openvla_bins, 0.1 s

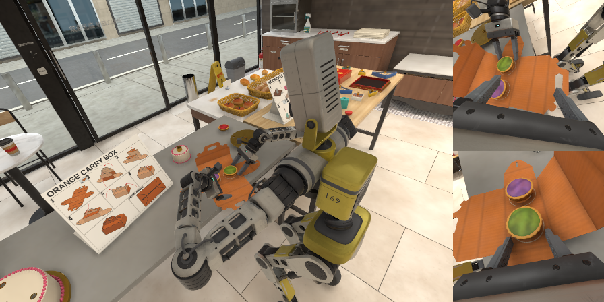R 51 91 1145, -57 79 22, -43 -51 75, 66. L -16 140 949, 50 16 85, 43 81 -40, 110. Base. Camera 781, -10 -79 -60

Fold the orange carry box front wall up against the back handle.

128 128 128 128 128 128 154 136 145 126 132 126 129 254 128 128 128
